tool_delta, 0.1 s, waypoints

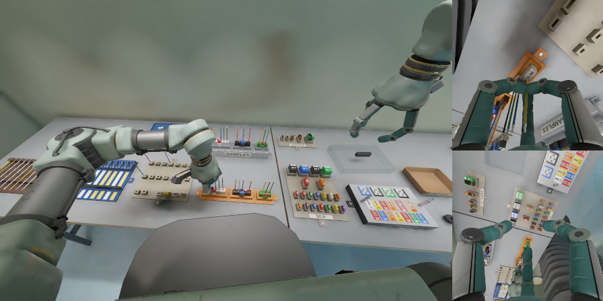R 389 284 328, 0 100 0, -28 0 -96, 58, tips 0 -37 146, 32 19 147, -32 18 147. L -65 504 284, 3 100 0, -89 3 45, 0, tips 0 6 132, 7 -4 132, -6 -3 132. Base. Camera 572, 0 74 67, 100 0 0

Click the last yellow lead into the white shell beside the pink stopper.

R500500500500499500499t500500500i501500500m501499499 L501501521500500500521t500482483i474514469m526512471 B501500500
